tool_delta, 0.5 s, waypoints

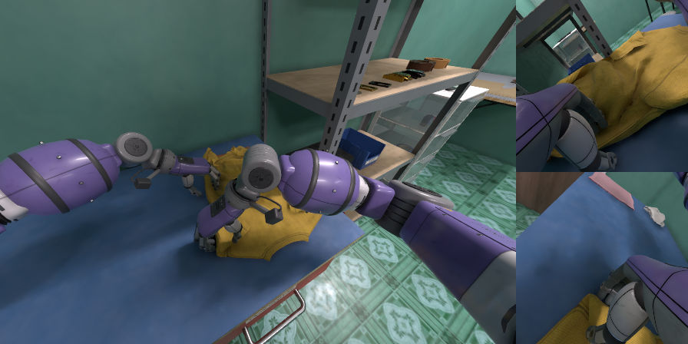R -83 397 199, 4 100 2, -96 5 -27, 40, tips 15 19 124, 21 74 125, 4 74 125, -13 75 122. L -160 394 368, 12 99 7, -88 14 -46, 37, tips 15 -21 124, 21 -73 126, 4 -72 125, -12 -73 122. Base. Head -14 41. Camera 1193, 0 66 75, 100 0 0

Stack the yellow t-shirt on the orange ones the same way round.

R500497502500500500460t503532491i499481496m500490497r500494500 L500500502500500500468t502477494i499514497m500507497r500507500 E500500
